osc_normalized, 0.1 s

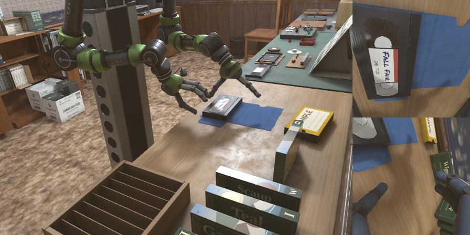R 396 -111 109, 79 20 -58, 61 -17 77, 80, tips 0 -49 146, 12 48 147, -12 48 147. L 433 96 52, 17 -7 -98, 98 8 16, 126, tips 0 103 127, 12 -102 129, -12 -102 129. Base. Camera 880 -881 541, -54 70 -47, 81 57 -8

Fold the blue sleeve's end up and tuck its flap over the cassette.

[0.021, 0.045, -0.061, -0.083, 0.026, 0.012, -0.27, 0.000, 0.000, 0.000, 0.000, 0.000, 0.000, 0.000, 0.000, 0.000, 0.045, 0.014, 0.003, 0.023, -0.049, 0.002, -1.00, 0.000, 0.000, 0.000, 0.000, 0.000, 0.000, 0.000, 0.000, 0.000, 0.000, 0.000, 0.000]
